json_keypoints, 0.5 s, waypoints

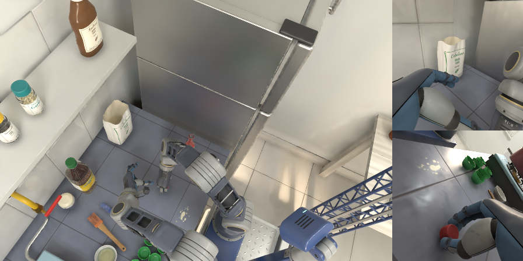R 529 -140 740, 0 0 -100, -17 98 0, 19, tips 13 22 104, 20 53 105, 6 54 105, -9 34 52. L 608 -98 897, -29 -73 -62, -93 37 0, 81, tips 13 11 103, 20 -89 104, 5 -89 105, -8 -34 55. Camera 352 223 2022, 12 -47 -88, -90 -43 10
{"right": {"points": [529.0, -139.5, 859.8, 532.3, -159.5, 739.9, 525.4, -120.7, 739.7], "thumb": [13.0, 21.7, 104.1], "index": [19.8, 53.3, 105.4], "middle": [5.7, 53.9, 105.5], "ring": [-8.6, 33.7, 52.3]}, "left": {"points": [642.8, -10.5, 970.7, 561.4, -80.1, 896.9, 655.0, -116.8, 896.7], "thumb": [12.6, 10.6, 103.2], "index": [19.8, -88.9, 104.3], "middle": [5.3, -89.4, 105.3], "ring": [-8.4, -33.7, 55.3]}}

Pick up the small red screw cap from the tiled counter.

{"right": {"points": [524.4, -182.4, 1002.7, 520.2, -193.6, 882.7, 529.3, -171.3, 882.7], "thumb": [15.6, 49.8, 92.7], "index": [17.2, 38.1, 100.0], "middle": [4.3, 38.7, 98.6], "ring": [-8.6, 34.2, 48.5]}, "left": {"points": [642.8, -10.4, 970.7, 561.3, -80.0, 896.8, 654.9, -116.8, 896.7], "thumb": [12.6, 10.3, 103.3], "index": [19.9, -89.0, 104.3], "middle": [4.9, -89.5, 105.3], "ring": [-8.5, -33.3, 55.8]}}
